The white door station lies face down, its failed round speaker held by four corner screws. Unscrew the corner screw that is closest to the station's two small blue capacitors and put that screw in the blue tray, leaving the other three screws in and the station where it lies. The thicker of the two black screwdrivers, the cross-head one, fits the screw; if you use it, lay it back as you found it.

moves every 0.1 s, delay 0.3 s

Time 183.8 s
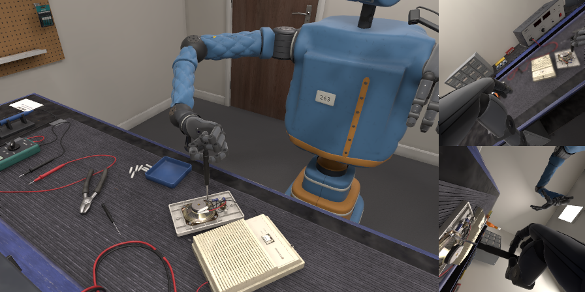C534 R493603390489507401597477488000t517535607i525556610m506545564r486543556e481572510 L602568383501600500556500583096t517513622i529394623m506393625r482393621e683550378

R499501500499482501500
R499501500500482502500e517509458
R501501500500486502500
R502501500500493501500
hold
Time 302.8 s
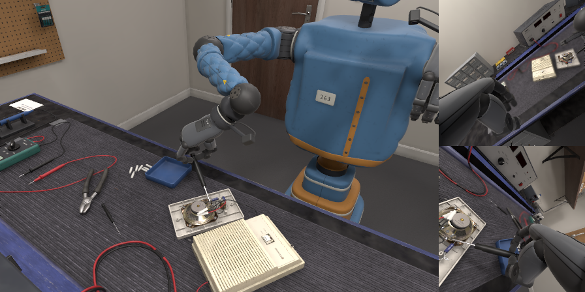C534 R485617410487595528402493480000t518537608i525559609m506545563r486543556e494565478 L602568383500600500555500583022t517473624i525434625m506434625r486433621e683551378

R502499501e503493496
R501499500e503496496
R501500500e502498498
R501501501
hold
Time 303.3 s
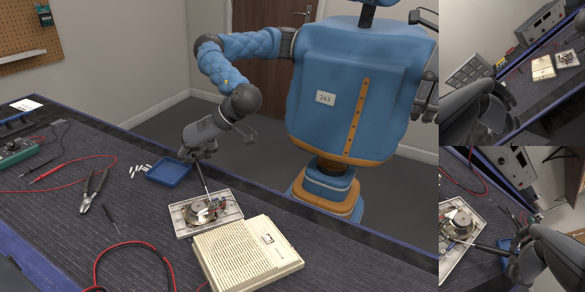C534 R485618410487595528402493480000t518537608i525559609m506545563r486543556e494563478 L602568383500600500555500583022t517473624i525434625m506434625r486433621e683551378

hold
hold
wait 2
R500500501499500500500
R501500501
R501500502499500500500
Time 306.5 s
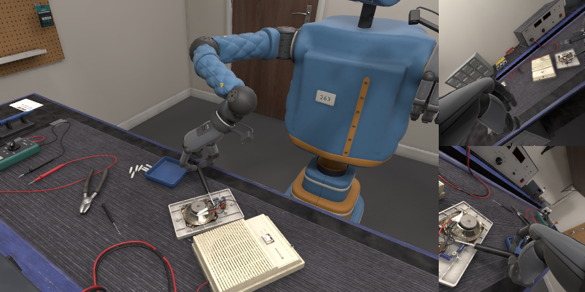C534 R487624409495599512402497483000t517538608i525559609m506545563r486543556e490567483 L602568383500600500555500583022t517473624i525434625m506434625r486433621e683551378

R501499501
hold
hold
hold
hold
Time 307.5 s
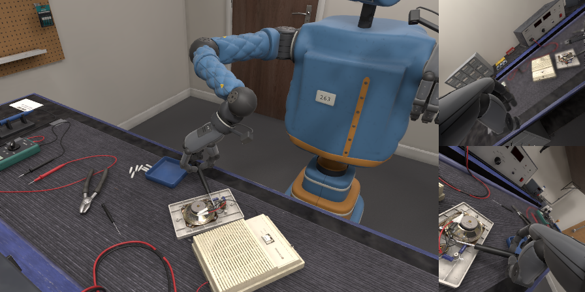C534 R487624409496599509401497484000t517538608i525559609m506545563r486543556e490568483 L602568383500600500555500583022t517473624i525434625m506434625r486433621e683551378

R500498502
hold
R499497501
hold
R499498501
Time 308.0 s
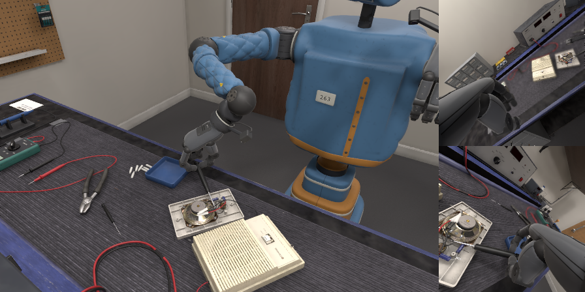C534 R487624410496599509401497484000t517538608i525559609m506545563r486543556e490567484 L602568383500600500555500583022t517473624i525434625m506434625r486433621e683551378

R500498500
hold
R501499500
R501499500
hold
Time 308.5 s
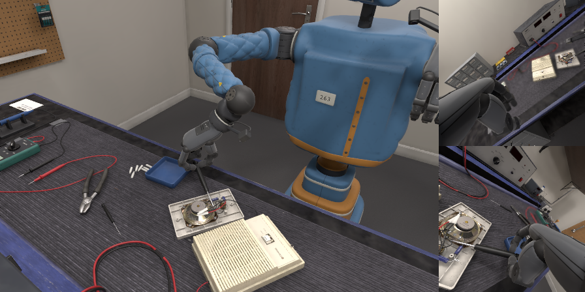C534 R486624410496599509401497485000t517538608i525559609m506545563r486543556e490567484 L602568383500600500555500583022t517473624i525434625m506434625r486433621e683551378

hold
hold
R501498500
R501498499
R501498499
R501499499
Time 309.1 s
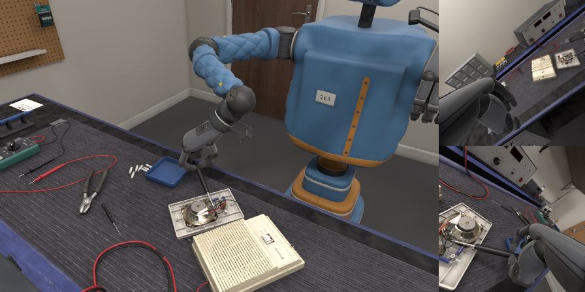C534 R486624409496599509401497484000t517538608i525559609m506545563r486543556e490567484 L602568383500600500555500583022t517473624i525434625m506434625r486433621e683551378

hold
R501499499
R501498499
hold
R501498500
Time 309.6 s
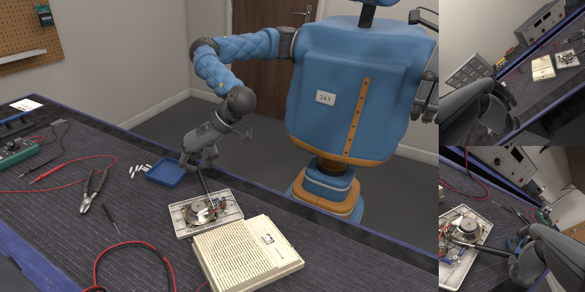C534 R487624408496599509401497484000t517538608i525559609m506545563r486543556e490567483 L602568383500600500555500583022t517473624i525434625m506434625r486433621e683551378

hold
hold
hold
hold
R501499500
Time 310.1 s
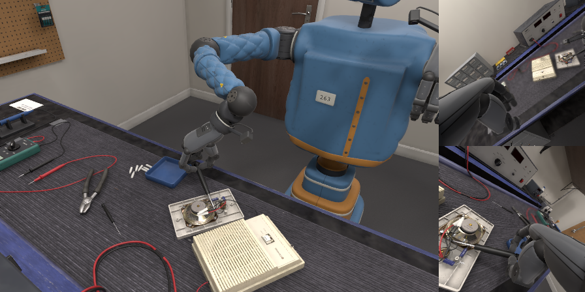C534 R487623407496599509401497484000t517538608i525559609m506545563r486543556e491567482 L602568383500600500555500583022t517473624i525434625m506434625r486433621e683551378

R501499499
R501498499
R501498499
R501498499t501506497i500495497
R501499499
R501499500
hold
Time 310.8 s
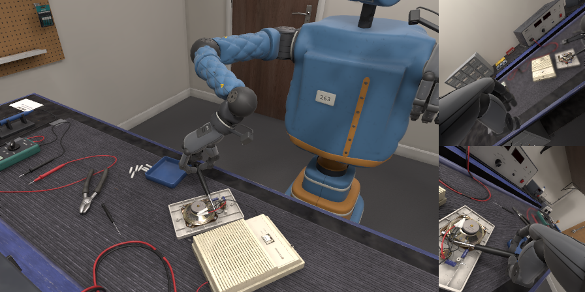C534 R487623407496599510401497484000t517538608i525559609m506545563r486543556e491567482 L602568383500600500555500583022t517473624i525434625m506434625r486433621e683551378

hold
hold
R501499503499501499500
R501499504
R500499504499501499500
R500499503498502499500
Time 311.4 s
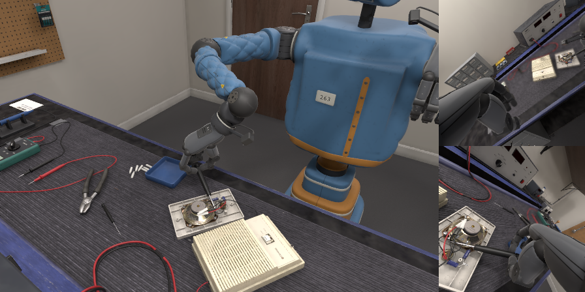C534 R488623406496599509401497485000t517538608i525559609m506545563r486543556e492567481 L602568383500600500555500583022t517473624i525434625m506434625r486433621e683551378

R501500502498502499500
hold
R502500500499501500500
R502500500498501500500
R501499500
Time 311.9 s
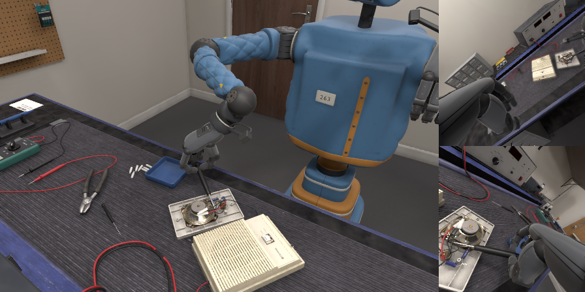C534 R488624407498600507401499488000t517538608i525559609m506545563r486543556e491568482 L602568383500600500555500583022t517473624i525434625m506434625r486433621e683551378

R501499500499501499500
R502500499499501499500
R502500499
R501499500499500500500
R501499500
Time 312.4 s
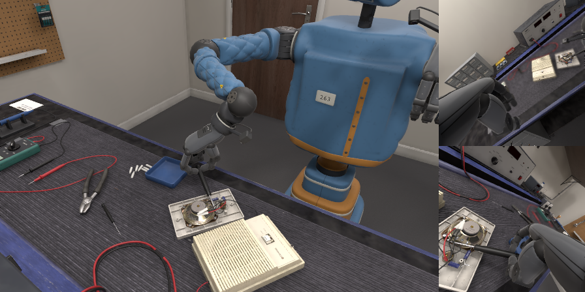C534 R488624406499600505401499489000t517538608i525559609m506545563r486543556e491569482 L602568383500600500555500583022t517473624i525434625m506434625r486433621e683551378

R501499501499500500500
hold
hold
R501499502499501500500e501497498
R501499503499502500500
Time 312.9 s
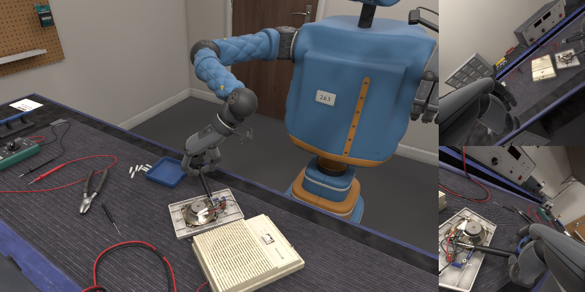C534 R489625406499600503401499489000t517538608i525559609m506545563r486543556e491569482 L602568383500600500555500583022t517473624i525434625m506434625r486433621e683551378

R501499504499503500500
R502500504499503499500
R503500503499503499500
R503499503499503500500
R503499502499503500500
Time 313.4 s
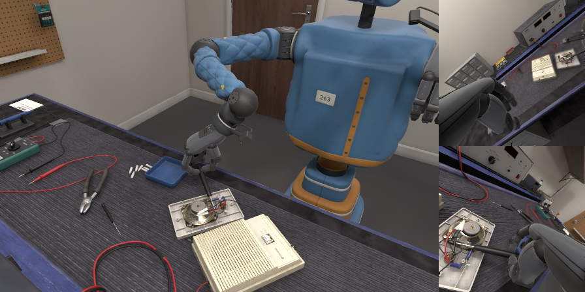C534 R489625406499600502400499492000t517538608i525559609m506545563r486543556e491568482 L602568383500600500555500583022t517473624i525434625m506434625r486433621e683551378

R503500502499503499500
R502500501
R501499500
hold
hold
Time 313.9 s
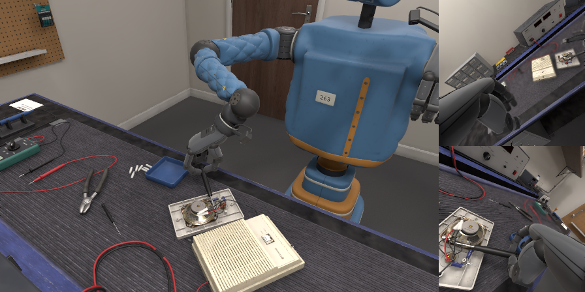C534 R490626407501600500400501498000t517538608i525559609m506545563r486543556e491569482 L602568383500600500555500583022t517473624i525434625m506434625r486433621e683551378

hold
R501498500
R501499500499500500500
R501499500
R501500500
hold
R501499500499500500500
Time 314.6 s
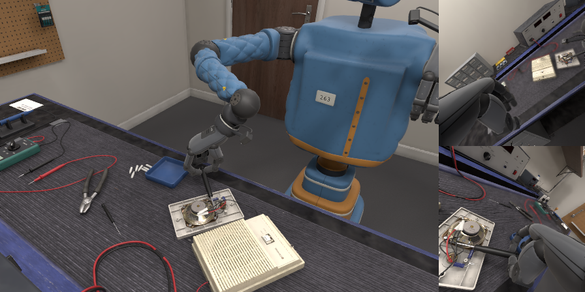C534 R491626406501600500400501498000t517538608i525559609m506545563r486543556e491569482 L602568383500600500555500583022t517473624i525434625m506434625r486433621e683551378

R501499500
R501499500
R501499499
R501499499
hold
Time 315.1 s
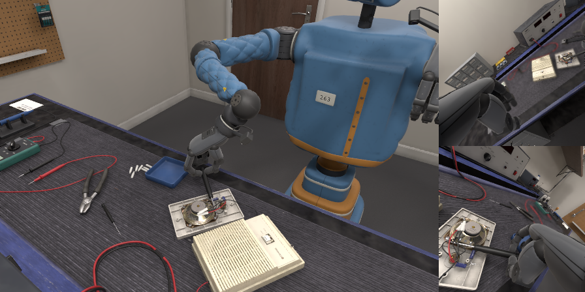C534 R491626406501600499400501498000t517538608i525559609m506545563r486543556e491570482 L602568383500600500555500583022t517473624i525434625m506434625r486433621e683551378

hold
hold
hold
hold
R500499502499500500500
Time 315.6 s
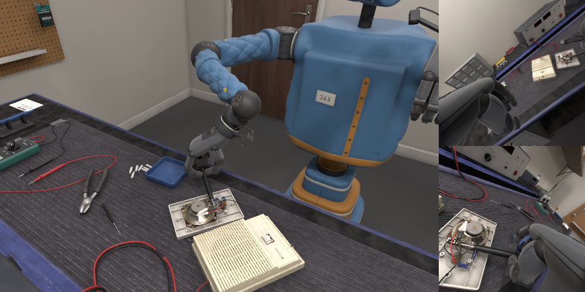C534 R491626405501600499400501498000t517538608i525559609m506545563r486543556e492570481 L602568383500600500555500583022t517473624i525434625m506434625r486433621e683551378

hold
R500500501499500500500
R501500500
R501499500499500500500
R501499499
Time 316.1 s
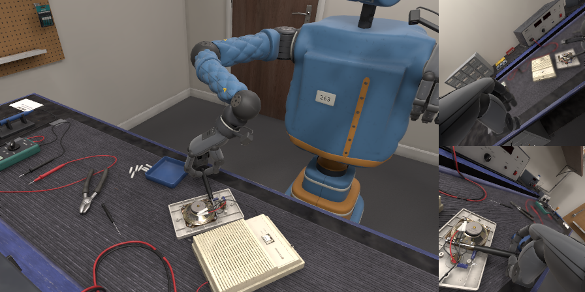C534 R491627405501600498400501498000t517538608i525559609m506545563r486543556e491570482 L602568383500600500555500583022t517473624i525434625m506434625r486433621e683551378

R501500499499500499500
hold
R501499500499500500500
R501500500498500500500
hold
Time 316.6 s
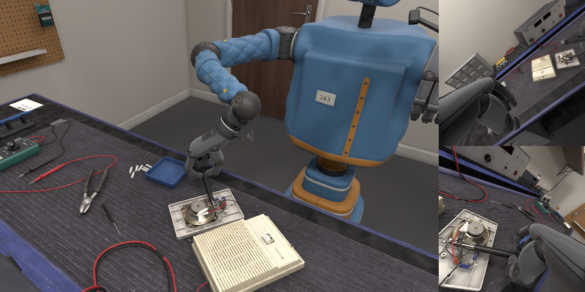C534 R491627404501600497400501498000t517538608i525559609m506545563r486543556e491570481 L602568383500600500555500583022t517473624i525434625m506434625r486433621e683551378

hold
hold
R500498502
R499498502500499500500
R499498503
R499498503500499500500
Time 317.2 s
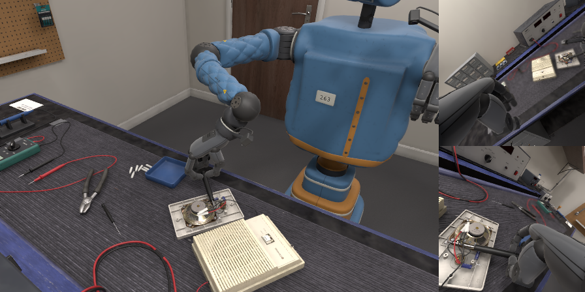C534 R492628404502600495400502498000t517538608i525559609m506545563r486543556e491571482 L602568383500600500555500583022t517473624i525434625m506434625r486433621e683551378

R499499502500498500500
R499499501500498500500
R499499502499498500500
R499499502499498500500
R500500501
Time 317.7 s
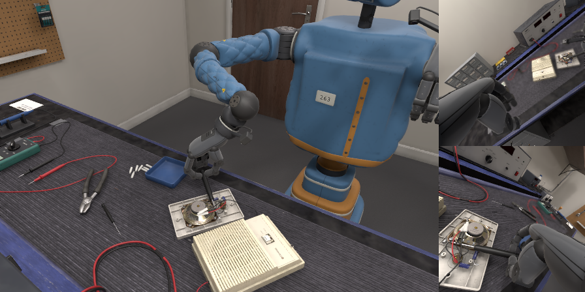C534 R491628405502600495400502496000t517538608i525559609m506545563r486543556e490571483 L602568383500600500555500583022t517473624i525434625m506434625r486433621e683551378

hold
R502499499
hold
R501499500
R501499500
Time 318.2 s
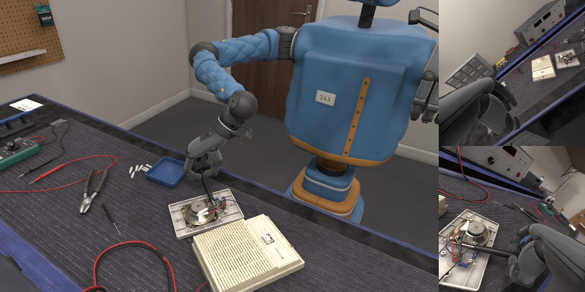C534 R490628405502600494400502493000t517538608i525559609m506545563r486543556e490571484 L602568383500600500555500583022t517473624i525434625m506434625r486433621e683551378

R501499499
R501499499499500500500
hold
R501499500
hold
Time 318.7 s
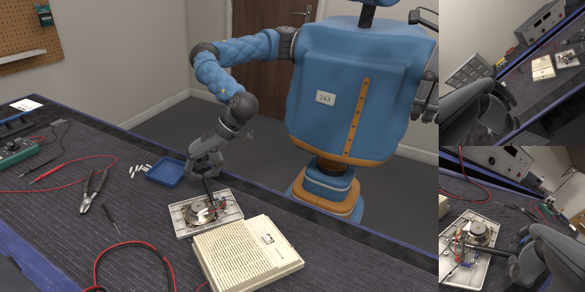C534 R491628404502600494400502493000t517538608i525559609m506545563r486543556e490571483 L602568383500600500555500583022t517473624i525434625m506434625r486433621e683551378

hold
hold
hold
hold
hold
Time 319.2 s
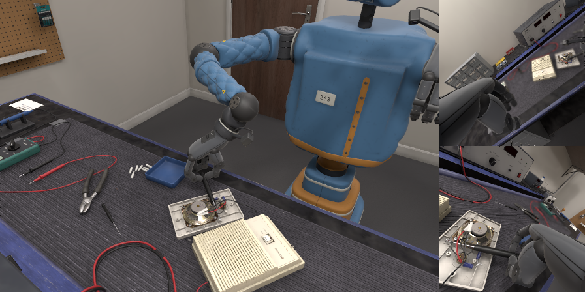C534 R491628403502600494400502493000t517538608i525559609m506545563r486543556e491571483 L602568383500600500555500583022t517473624i525434625m506434625r486433621e683551378

R500499500
R500499499499500499500
hold
R501499500
hold
hold
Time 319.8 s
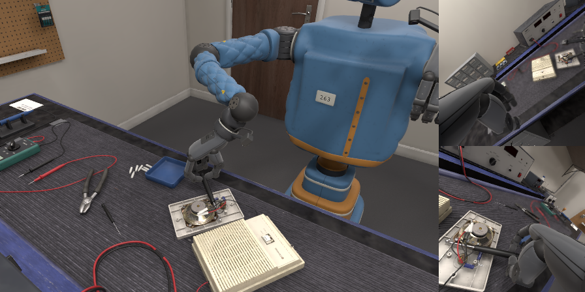C534 R491628402503600493400502493000t517538608i525559609m506545563r486543556e491572483 L602568383500600500555500583022t517473624i525434625m506434625r486433621e683551378

hold
hold
R500498502
R499498504t502506496
R498497507
R498497508
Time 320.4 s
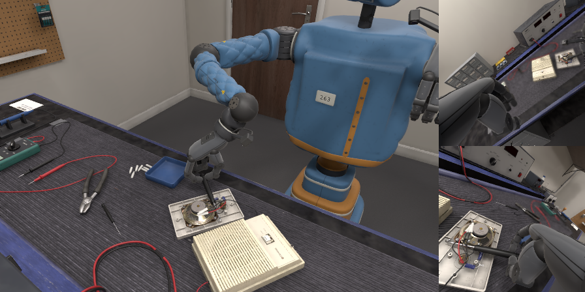C534 R491629402503600493400502493000t517538608i525559609m506545563r486543556e491572482 L602568383500600500555500583022t517473624i525434625m506434625r486433621e683551378

R497496510
R497496512
R495496515
R495496515e494496512
R496495514
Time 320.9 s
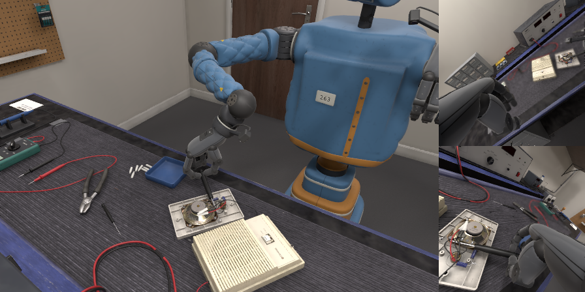C534 R490628406503600493400502493000t517538607i525560609m506545563r486543556e489571485 L602568383500600500555500583022t517473624i525434625m506434625r486433621e683551378

R497495511
R497493506502499501500
R498490501504497502500
R498486498506496502500
R497483496507495503500
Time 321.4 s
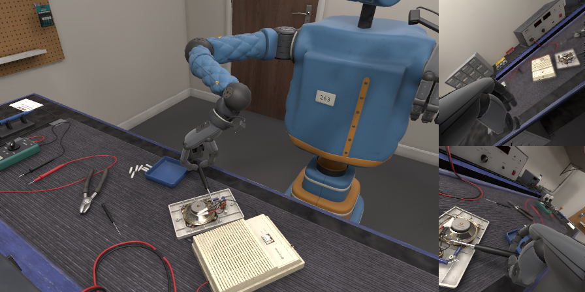C534 R488626413503600493400502493000t517538607i525560609m506545563r486543556e486570492 L602568383500600500555500583022t517473624i525434625m506434625r486433621e683551378

R497483492507492505500
R497484489507490507500
R498485488507489508500
R497485488507489508500
R497486488507490507500
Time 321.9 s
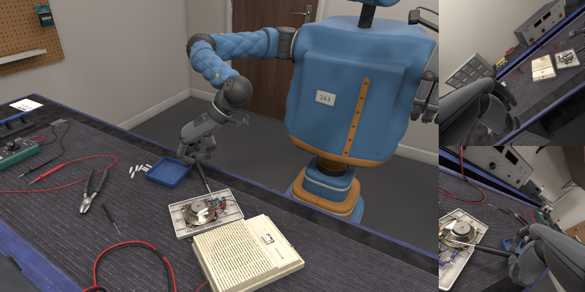C534 R485619410496600505402497482000t517538607i525560609m506545563r486543556e488566488 L602568383500600500555500583022t517473624i525434625m506434625r486433621e683551378

R498486487507490507500
R498486487507489507500e510490487
R498486487507489507500e510490488
R499486488506489508500e509491490
R500489488505489508500
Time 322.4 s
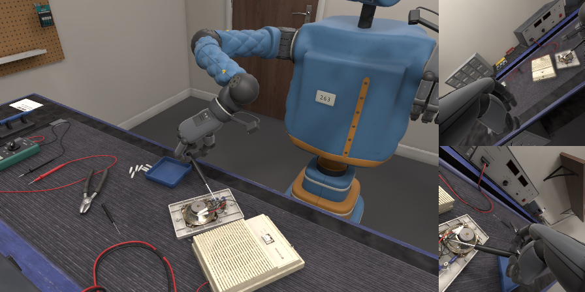C534 R483611403480597517408488462000t517538607i525560609m506545563r486543556e492561481 L602568383500600500555500583022t517473624i525434625m506434625r486433621e683551378

R502491487504488508500
R505494487504488508500
R506494487503488508500
R507494488503488508500
R507495488503488507500
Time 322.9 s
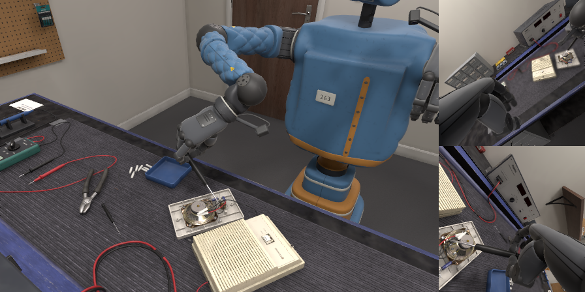C534 R482606395462590521422481441000t517538607i525560609m506545563r486543556e497556476 L602568383500600500555500583022t517473624i525434625m506434625r486433621e683551378

R506495487503488507500
R506495487503488508500
R506495488503487508500
R506495488503487508500
R506495488503488508500e506495495
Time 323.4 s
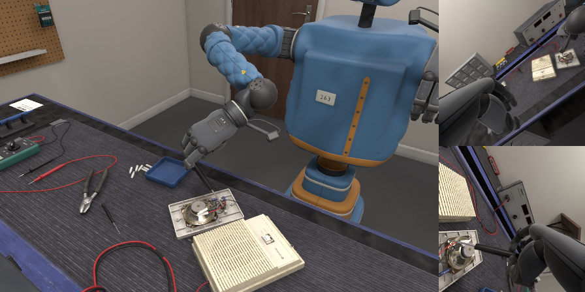C534 R485603387445582516440475424000t517538607i525560609m506545563r486543556e499555473 L602568383500600500555500583022t517473624i525434625m506434625r486433621e683551378

R506496488503488508500
R506496489502488508500
R506500491502490507500
R506504493502491505500
R506507495501493504500
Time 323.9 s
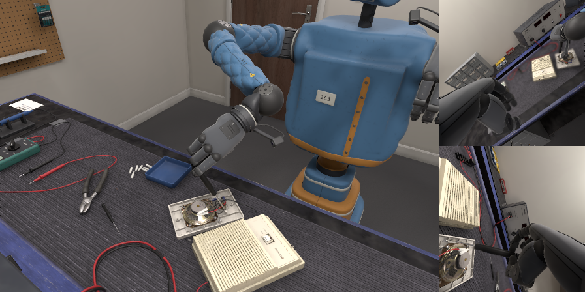C534 R488601380431572507464473411000t517538607i525560609m506545563r486543556e502553471 L602568383500600500555500583022t517473624i525434625m506434625r486433621e683551378

R505506497500496503500
R503503499500498501500
hold
hold
hold
